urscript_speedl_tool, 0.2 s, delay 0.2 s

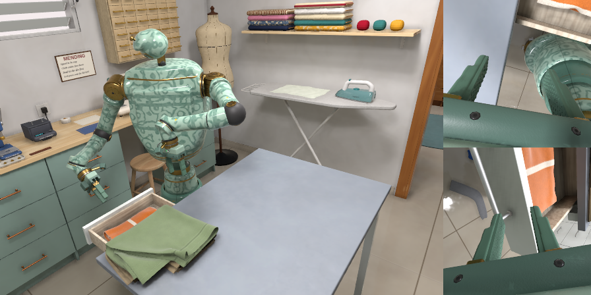R -573 775 1142, 63 63 -46, 48 -78 -41, 34. L -227 656 1148, 12 99 -8, -77 14 62, 70. Base. Camera 1598, -2 43 90, 100 5 0

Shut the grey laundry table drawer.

speedl(in_tool([0.028, -0.091, 0.071, -0.30, -0.07, -0.04]), a=5) # right
rq_move(177) # right
speedl(in_tool([-0.097, -0.081, -0.014, -0.02, 0.02, 0.01]), a=5) # left
rq_move(70) # left
set_base([0.000, 0.000, 0.00])
